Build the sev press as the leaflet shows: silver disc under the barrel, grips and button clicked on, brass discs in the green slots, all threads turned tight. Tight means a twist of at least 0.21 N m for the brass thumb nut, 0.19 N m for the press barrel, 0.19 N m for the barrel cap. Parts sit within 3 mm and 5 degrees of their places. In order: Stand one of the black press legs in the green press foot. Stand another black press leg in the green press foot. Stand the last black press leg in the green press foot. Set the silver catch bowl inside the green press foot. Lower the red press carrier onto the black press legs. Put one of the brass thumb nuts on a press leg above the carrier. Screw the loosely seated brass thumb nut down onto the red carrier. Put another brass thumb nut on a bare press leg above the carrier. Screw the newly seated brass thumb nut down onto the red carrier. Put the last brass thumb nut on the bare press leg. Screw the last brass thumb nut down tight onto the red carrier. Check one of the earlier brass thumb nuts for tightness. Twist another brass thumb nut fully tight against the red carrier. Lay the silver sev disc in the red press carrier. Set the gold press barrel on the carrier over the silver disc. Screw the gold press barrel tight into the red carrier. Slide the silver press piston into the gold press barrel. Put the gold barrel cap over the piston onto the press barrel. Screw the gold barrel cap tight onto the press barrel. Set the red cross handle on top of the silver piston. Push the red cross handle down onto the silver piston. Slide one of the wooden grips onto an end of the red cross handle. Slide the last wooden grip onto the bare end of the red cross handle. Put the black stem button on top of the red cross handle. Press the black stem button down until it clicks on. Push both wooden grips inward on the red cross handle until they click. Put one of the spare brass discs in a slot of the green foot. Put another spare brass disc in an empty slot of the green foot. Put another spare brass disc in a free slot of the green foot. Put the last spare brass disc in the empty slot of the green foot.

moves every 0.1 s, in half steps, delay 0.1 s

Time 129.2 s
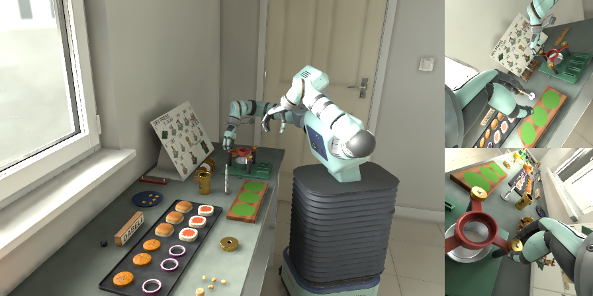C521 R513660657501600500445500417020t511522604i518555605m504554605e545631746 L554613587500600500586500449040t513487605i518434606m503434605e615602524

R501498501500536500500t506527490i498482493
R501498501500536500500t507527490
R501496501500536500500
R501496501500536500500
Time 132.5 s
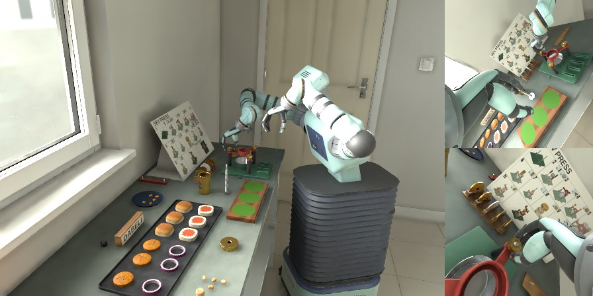C521 R513660658500600500401500517020t507521604i519556606m503552604e540612729 L554613587500600500586500449040t513487605i518434606m503434605e615602524

Rt501495500i500505500m500506501
Rt504490501i499509500m500511501
Rt506490501
Rt507492501
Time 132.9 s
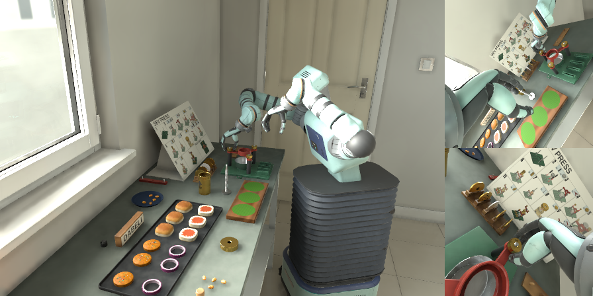C521 R513660658500600500401500517034t507515604i519563606m503561605e540612729 L554613587500600500586500449040t513487605i518434606m503434605e615602524

Rt508494500m500503500
Rt508496500
Rt509497500
Rt509499500
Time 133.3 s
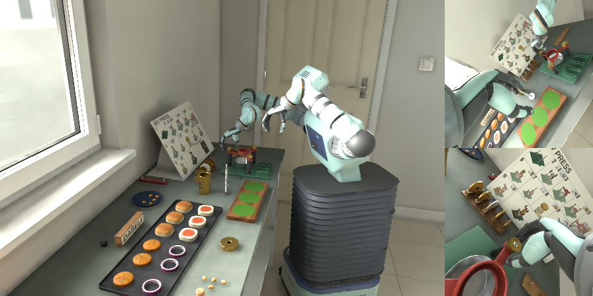C521 R513660658500600500401500516043t510510604i518566606m503565605e540612729 L554613587500600500586500449040t513487605i518434606m503434605e615602524

Rt510499500
Rt510500501
Rt510500501
R503494497t511501501 L501500501
R501480499 L496510513500494500500
R500462503499500499500t511501500e503494503 L488522530500490500500
R498448514500498500500t503502500 L480538550500484500500
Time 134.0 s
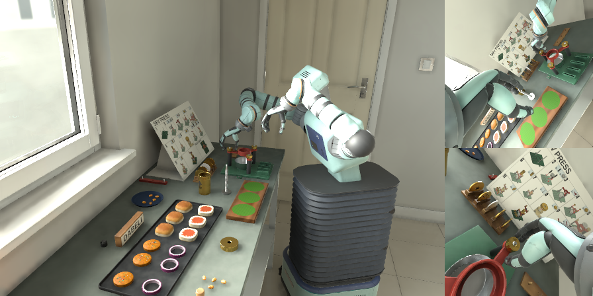C521 R513658658500600500401500516042t518511605i518566606m503565605e540611730 L553615589500600500587500452040t513487605i518434606m503434605e612602524

R495442531500496500500t495502500 L474550569500478500500
R492440555500492500500t493501500 L470556579500476500500
R488442574500488500500 L470560582501476501500
R484442581500486500500t497500500 L468560583500476503500
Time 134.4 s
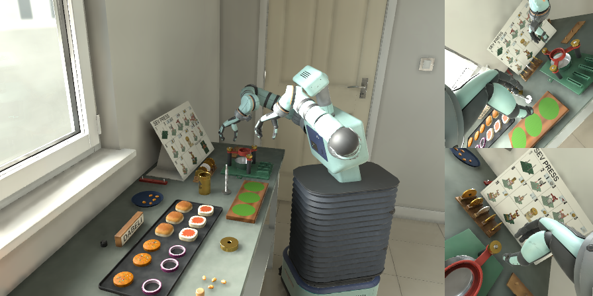C521 R511646667500600500401500511040t515513605i518566606m503566605e546607741 L547627604501600500594499466040t513487605i518434606m503434605e596601531

R484442581500486500500 L468560580499474501500
R487444581500488500500 L468562580500474500500
R487442581500488500500 L470560579501474501500
R485442580500486500500 L471556572501476501500
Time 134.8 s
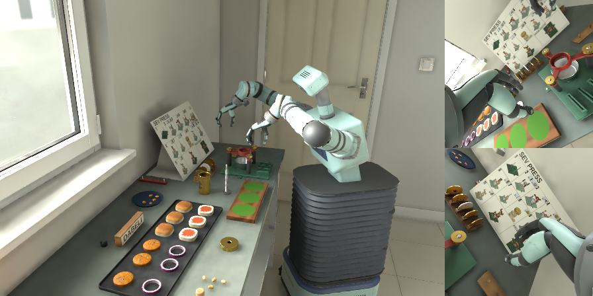C521 R507634685500600500400500501040t513513605i518566606m503566605e556607755 L540641622501600500599499485040t513487605i518434606m503434605e577600547

R485442580500486500500 L474550563501480501500
R485442580500486500500 L483534544500486503500
R485444577501486501500 L489520526500490503500
R488446568501488501500 L496508510
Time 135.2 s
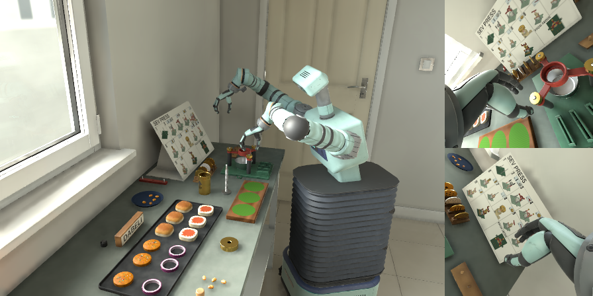C521 R504622703501600499401501490040t513513605i518566606m503566605e566607764 L535650634500600500600500498040t513487605i518434606m503434605e568600560

R489454558501490499500 L501500501
R493466543501492499500
R498478526501496501500
R500490511
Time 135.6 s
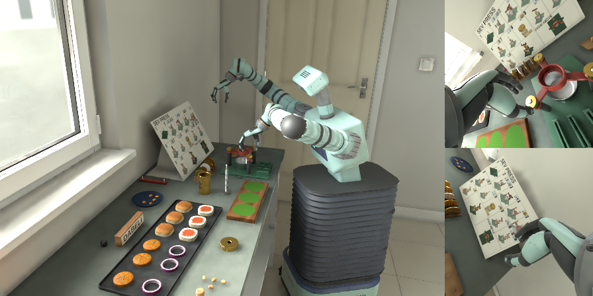C521 R501614714501600499401501483040t513513605i518566606m503566605e568606765 L535651635500600500600500500040t513487605i518434606m503434605e568600560

hold
R503496497
hold
hold
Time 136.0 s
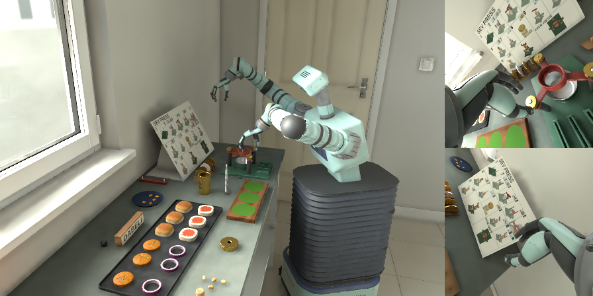C521 R501613716501600500401501483040t513513605i518566606m503566605e569606766 L535651635500600500600500500040t513487605i518434606m503434605e568600560

hold
R503496497
R503496494
hold
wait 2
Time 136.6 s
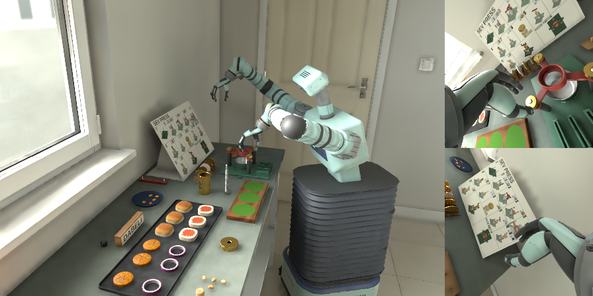C521 R501613715501600500401501483040t513513605i518566606m503566605e569606765 L535651635500600500600500500040t513487605i518434606m503434605e568600560

L503516497
L503536497499500499500
L501538496
L501530496
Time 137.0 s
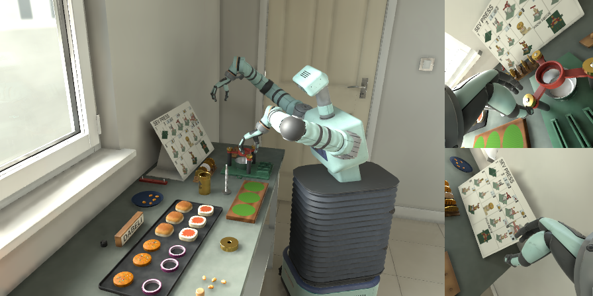C521 R501613715501600500401501483040t513513605i518566606m503566605e569606765 L535655635500600500600500499040t513487605i518434606m503434605e567602560

L503514500
hold
L504498498
hold
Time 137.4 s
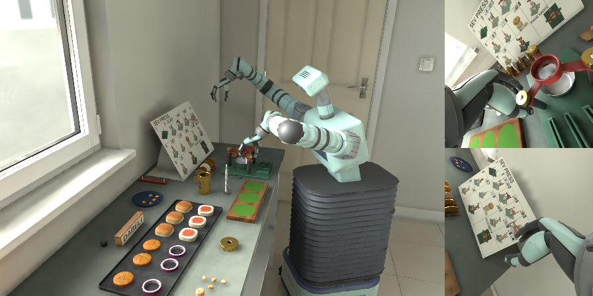C521 R501613715501600500401501483040t513513605i518566606m503566605e569606765 L534660634500600499600500500040t513487605i518434606m503434605e566605561

Lt500498500i500502500m500503500
L501498499503502500500t500493499i500505499m500503499
Lt500497500i500503500m500502500
Lt500495500i500505500m500505500
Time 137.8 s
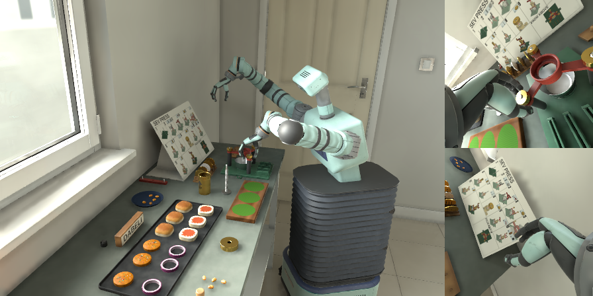C521 R501613715501600500401501483040t513513605i518566606m503566605e569606765 L535660634500600500600500499034t513483604i518438605m503437605e566606560

Lt500496500i500504500
Lt500496500i500505500m500505500
Lt500501500i500505500m500505500
Lt500501500i500505500m500505500
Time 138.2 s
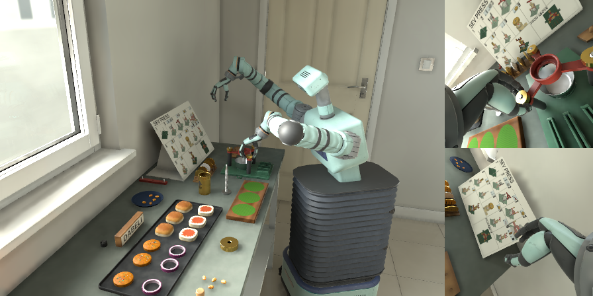C521 R501613715501600500401501483040t513513605i518566606m503566605e569606765 L535660634500600501600500499026t513481605i518442605m503442605e566606560

Li499500500m500505500
Li500499500m500505500
Lm500505500
Lt500494499i500504499m500501499
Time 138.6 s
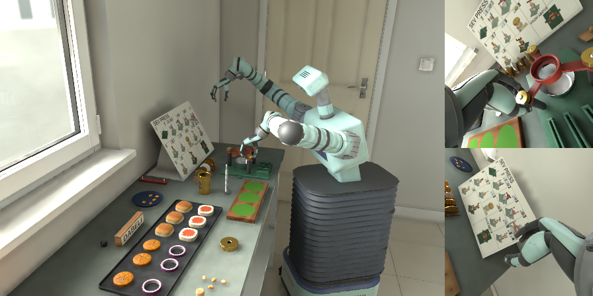C521 R501613715501600500401501483040t513513605i518566606m503566605e569606765 L534660634500600501600500499025t513482605i518443606m503447606e566606560

Lt501487497i500509498m500503498
Lt501486497i499509498
L504496498500502500500t501485496i499510497m501505498
L503496497500514500500t501483495i499511496m501506497
L503496497500528500500t501482495i500513496
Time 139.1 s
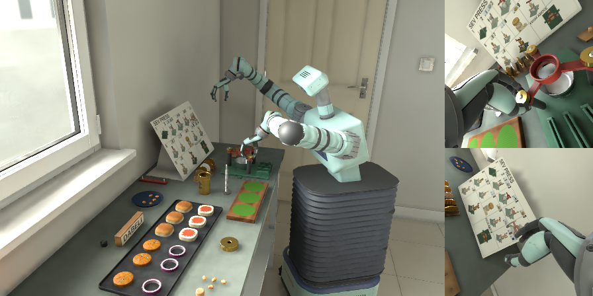C521 R501613715501600500401501483040t513513605i518566606m503566605e569606765 L535660634501600500600499494021t513479604i517444605m503447605e566607558

L501496499500534500500
L503496500501536501500m500505498e505544472
L503496500501536501500t500480494i499514495m500506498
L501496501500536500500t500478492i499516494
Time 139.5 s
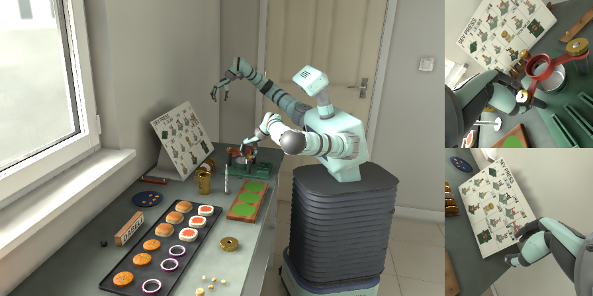C521 R501613715501600500401501483040t513513605i518566606m503566605e569606765 L534660634500600500595500468019t515478604i518444605m503449604e568614552

L503496503500536500500t499476491i499518493m501506497
L503496503500536500500m501505498
L503496503500536500500t497476491
L503496503500536500500t495476491
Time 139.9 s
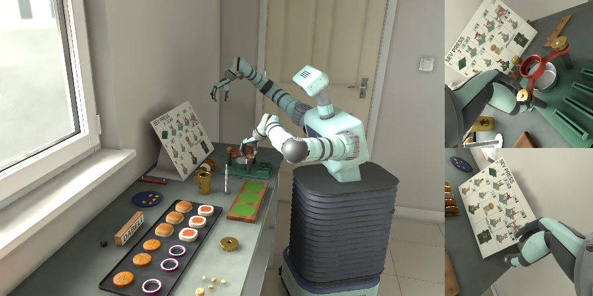C521 R501613715501600500401501483040t513513605i518566606m503566605e569606766 L534660634500600500585500447018t518478604i517444605m503450604e569618549

L504496501500536500500
L506496503500534500500
L504496504501522499500t492476491i500519493m500503499
hold
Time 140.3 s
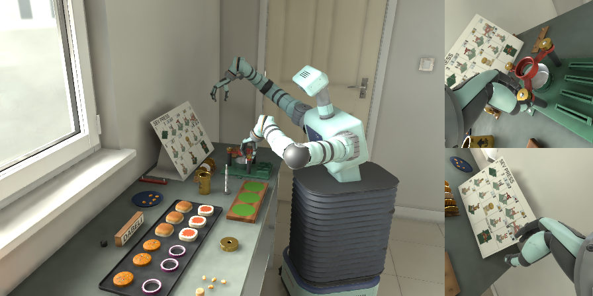C521 R501613715501600500401501483040t513513605i518566606m503566605e569606766 L534660634500600500570500429017t520477604i517444605m504451604e570622546

Lt490476491i500520493m500502499
hold
L507496504500506500500t489476491
L504496504500518500500
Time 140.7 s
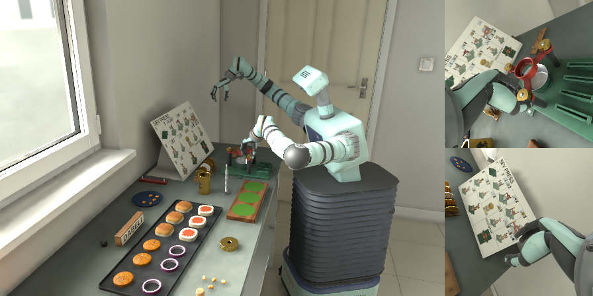C521 R501613715501600500401501483040t513513605i518566606m503566605e569606766 L534660634500600500568500427015t512476604i515444605m503452604e571623546

L506498505500530500500t497479492i502521492
L509496505500534500500t504481493i501524491m501505499
L511496505501536499500t511484494i500520493m500505498
L510496501500490500500m500506498
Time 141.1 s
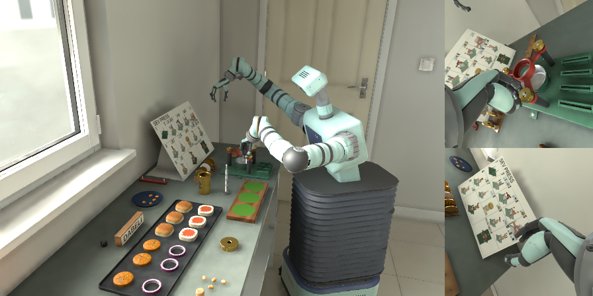C521 R500614715501600500401501483040t513513605i518566606m503566605e569606766 L532660634500600500550500413000t506461599i518449605m504453604e570627546

Lt509489496i498518493m500507498
hold
L511496500t509488495i501518493m501508497
Lt509487495i503519493
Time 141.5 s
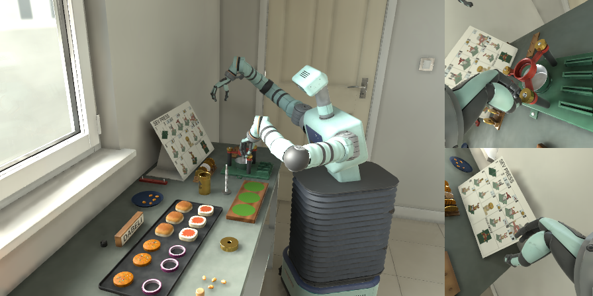C521 R501613715501600500401501483040t513513605i518566606m503566605e569606766 L532660634499600500559500420000t505461599i513451604m503454604e570625546

hold
L511496500m500509496
L507496498t509486494i503519492
L504496498t509489495i503517493m500507496
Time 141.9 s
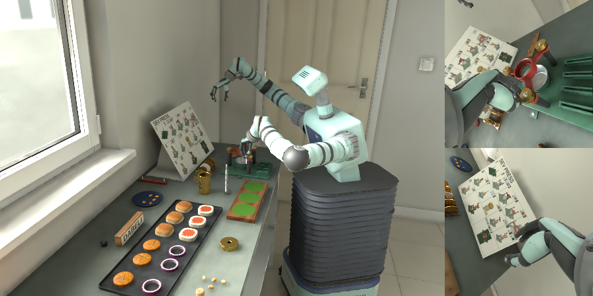C521 R501613715501600500401501483040t513513605i518566606m503566605e569606766 L532660634499600500559500419000t506460600i515452605m503454605e571625546

Lt507502501i502505497m500497499
Lt505520504i501489500m500487500
Lt504527505i503482501m500483501
Lt505528504i502482501m500484501
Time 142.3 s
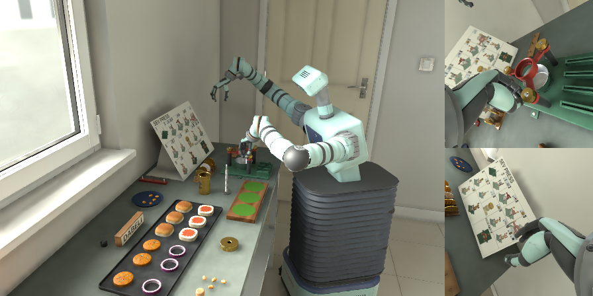C521 R501613715501600500401501483040t513513605i518566606m503566605e569606766 L532660633499600500559500419017t508473603i517443605m503443605e571625546

L504498501t506522501i501490500
Lt503507500i501497500
Lt501499500
Lt499496500
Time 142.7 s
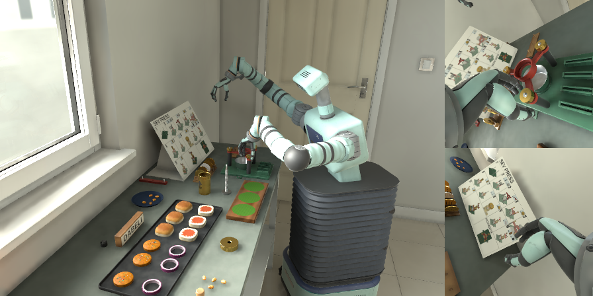C521 R501613715501600500401501483040t513513605i518566606m503566605e569606765 L532660634500600500559500419044t514491604i518434605m503434606e570625546

Lt499497500
hold
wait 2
L501480499
L503462500500498500500
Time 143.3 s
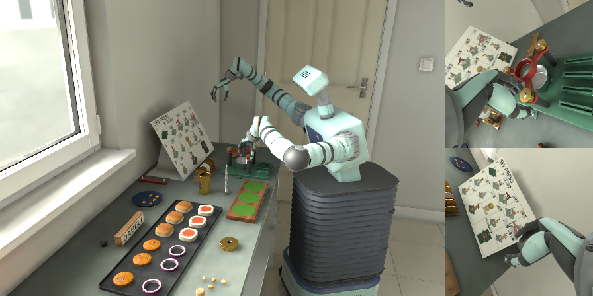C521 R501613715501600500401501483040t513513605i518566606m503566605e569606766 L532660634500600500559500419041t513487604i518434606m503434606e570625546

L507456510500494500500
L512462522500490500500
L518476545500484500500
L523490566500476500500
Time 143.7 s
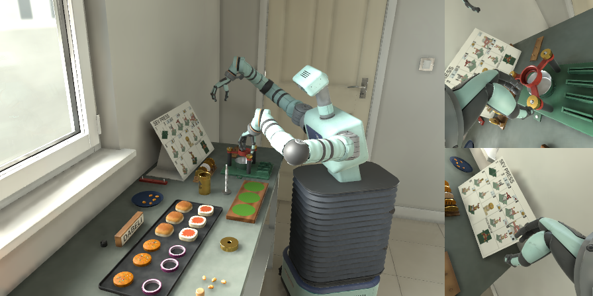C521 R501613715501600500401501483040t513513605i518566606m503566605e569606766 L534652637500600500564500423041t513487604i518434606m503434606e568617551

L529496580501470501500
L532496585501468501500
L531496581500470500500
L526496569500474500500
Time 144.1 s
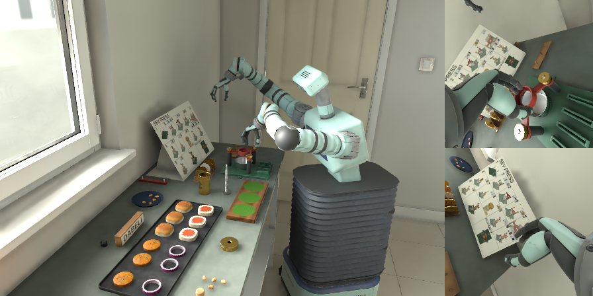C521 R501613715501600500401501483040t513513605i518566606m503566605e569606765 L540651655500600499579500439041t513487604i518434606m503434606e562607569

L520496546503482500500
L513498526503488500500
L506498511
hold
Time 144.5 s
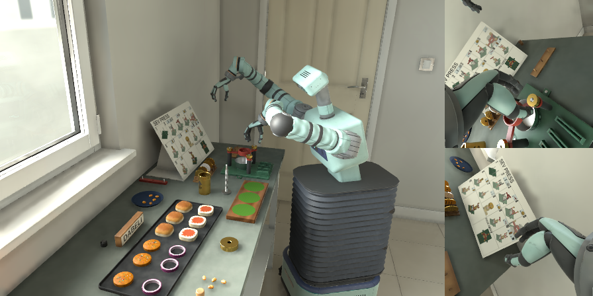C521 R501613715501600500401501483040t513513605i518566606m503566605e568606765 L543651665500600500586500450041t513487604i518434606m503434606e561603578

hold
L503516497
L503536497
L503536497
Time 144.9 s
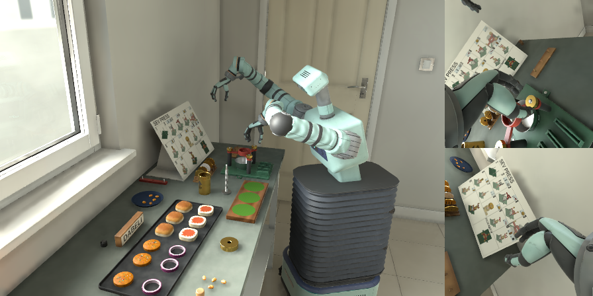C521 R501613715501600500401501483040t513513605i518566606m503566605e569606765 L543654665500600500586500450041t513487604i518434606m503434606e560605578

L503528497
L503516497
hold
hold
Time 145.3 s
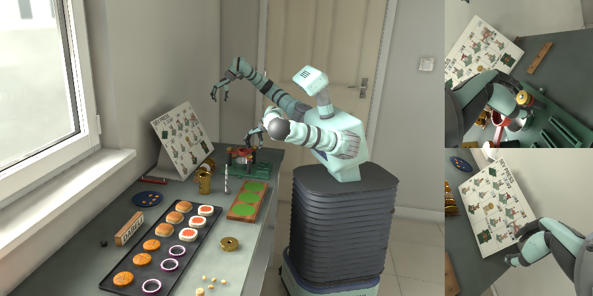C521 R501613715501600500401501483040t513513605i518566606m503566605e569606765 L543660664500600500586500450041t513487604i518434606m503434606e559608578

L503496500
Lt500497500i500503500m500503500
Lt500494499i499505499m501503499
L501496499499502501500t500498500i500503500m500502500
Lt500496500i500505500m500505500
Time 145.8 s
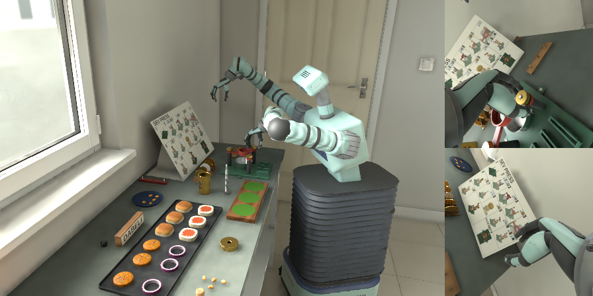C521 R501613715501600500401501483040t513513605i518566606m503566605e569606765 L543660665500600500586500449034t513484604i518438605m503437605e559608578

Lt500497500i500504500
Lt500496500i500505500m500505500
Lt500496500i500505500m500505500
Li500505500m500505500
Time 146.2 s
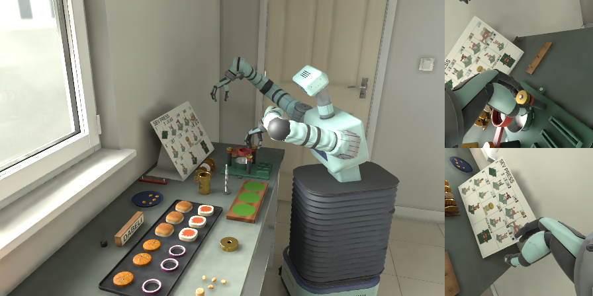C521 R501613715501600500401501483040t513513605i518566606m503566605e569606765 L543660665500600499586500449025t513480604i518443605m503442605e559608578

Lt500501500i500501500m500505500
Lm500505500
Lm500505500
Lt500495499i500505499m500502499
Lt501487497i499510497m500504497
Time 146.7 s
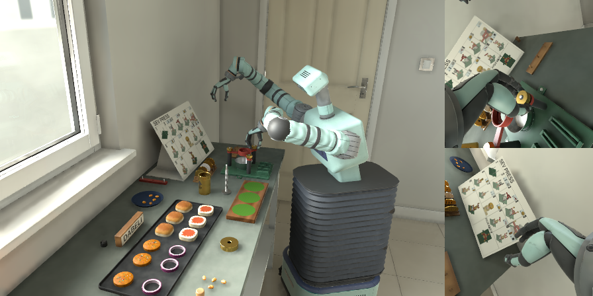C521 R501613715501600500401501483040t513513605i518566606m503566605e569606765 L543660665500600499586500449021t513479604i518444605m503447605e559608578

L504498498t502480495i499514496m501506497
L504498498501502501500
L503496500501514501500e495526487
L503496500500528500500t501482494i500514495m500507497
L501498499501534499500
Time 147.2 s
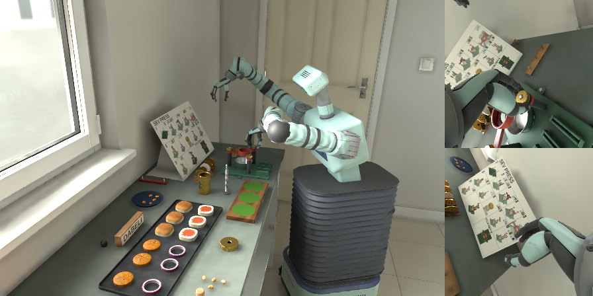C521 R501613715501600500401501483040t513513605i518566606m503566605e569606765 L543660665499600500580500440020t513478604i518445605m504448605e558612576

L503498500501536499500t501483495i499513496
L503496500500536500500m500506498
L504496498500534500500
L504498498501534501500
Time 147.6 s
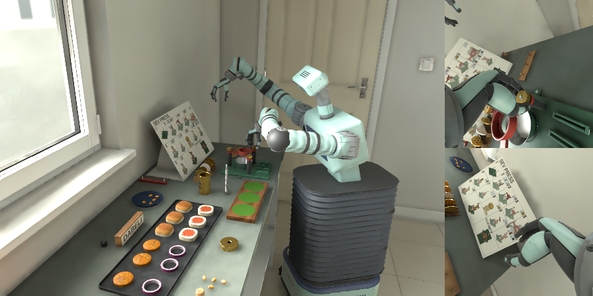C521 R501613715501600500401501483040t513513605i518566606m503566605e569606765 L543660665500600500561500421020t513478604i517445605m503448605e558618572

L501498499501536501500
L501496499500536500500t502481494i500514495
L503496500500534500500t501482495i500513496m501505498
L501498499500534500500
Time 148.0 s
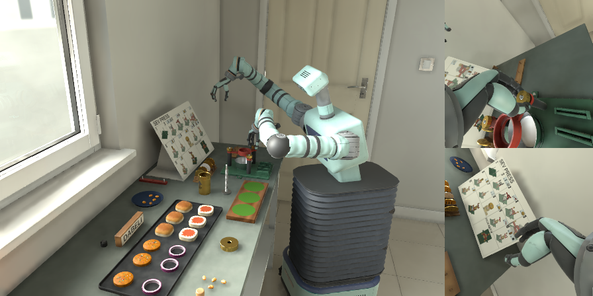C521 R501613715501600500401501483040t513513605i518566606m503566605e569606765 L543660665500600501538501407019t513479604i517445605m503448605e558624570

L503498497500532500500
L504498498500520500500
hold
hold
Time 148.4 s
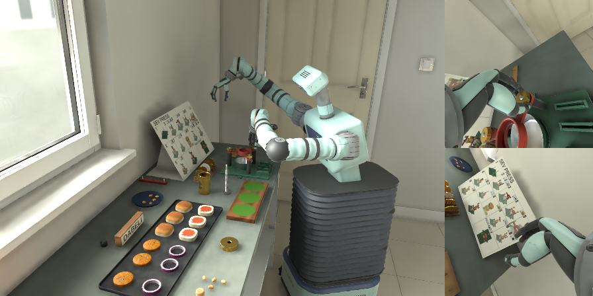C521 R501613715501600500401501483040t513513605i518566606m503566605e569606765 L543660665500600501523501403019t513478604i517445605m503448605e557626570

L501496499500504500500t501480494i500515495m500506498
L501496499500516500500t501477492i500517494m500507497
L504498498501528501500t501479493i500516494m501506497
L503498500501536501500t500483495i499513496m501505498
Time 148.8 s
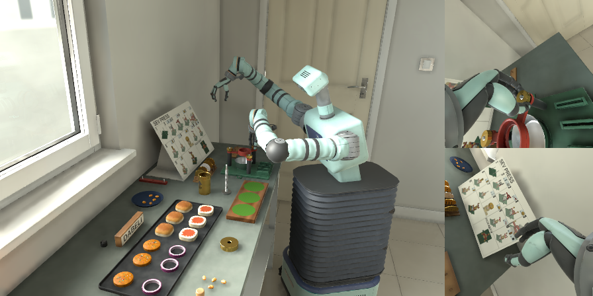C521 R501613715501600500401501483040t513513605i518566606m503566605e569606765 L543660665500600501515501401019t513478604i518445605m503448605e557627570

L503496500500538500500
L504498498500536500500t501480493i499515495m500506498
L504498498500534500500t501482494i499514495m500505498
L504496498500522500500
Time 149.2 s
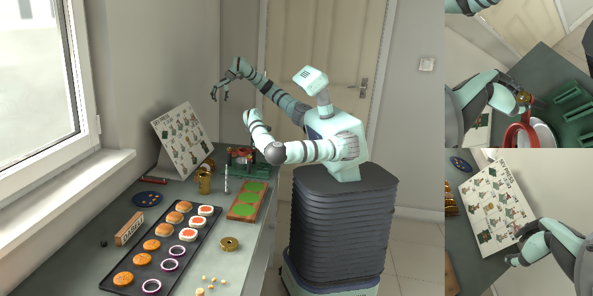C521 R501613715501600500401501483040t513513605i518566606m503566605e569606765 L543660665500600501488501401019t513478604i518445606m503448605e557631573

Lt501480494i499515495m501506498
Lt501477492i499517494m501507497
Lt501475491i499519493
L501498499500502500500
L501498499499516501500
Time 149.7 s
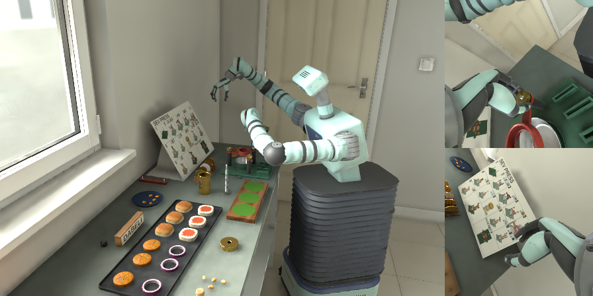C521 R501613715501600500401501483040t513513605i518566606m503566605e569606765 L543660665500600501481501402019t514478604i517445605m504448605e556632574

L504496498499530501500
L503496500500536500500
L501498499500536500500
L503498497500536500500
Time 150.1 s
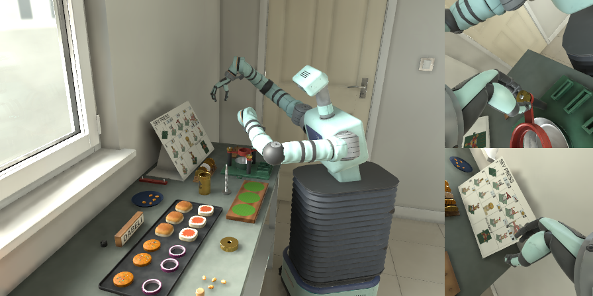C521 R501613715501600500401501483040t513513605i518566606m503566605e569606765 L543660665500600500463501407019t515478604i516445605m504449605e555633578

L504496498500534500500t497475491
L504496498501522501500
hold
hold
